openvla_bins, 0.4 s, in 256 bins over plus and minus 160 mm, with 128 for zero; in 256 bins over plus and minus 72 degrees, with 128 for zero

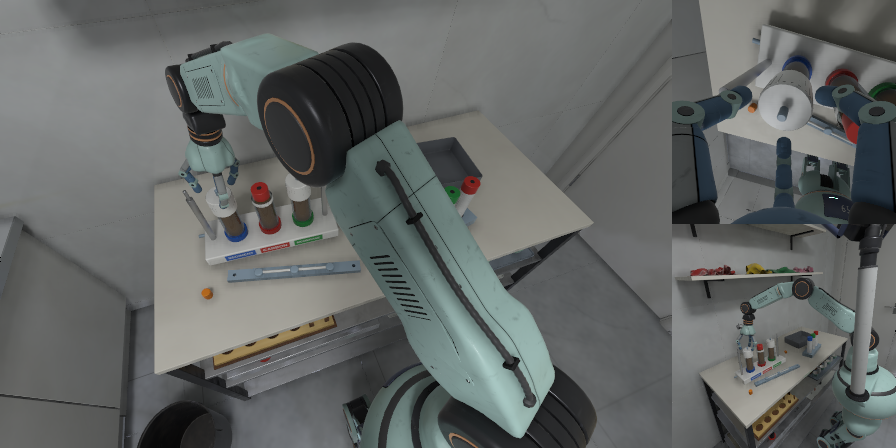R -276 -79 698, -17 60 78, 99 12 13, 70, tips 0 -43 146, 37 21 146, -37 21 146. Base. Head -19 55. Camera 747, 0 -57 -82

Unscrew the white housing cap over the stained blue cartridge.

128 136 139 128 128 128 126 128 128 128 128 128 128 128 128 128 128 128 128 128 128
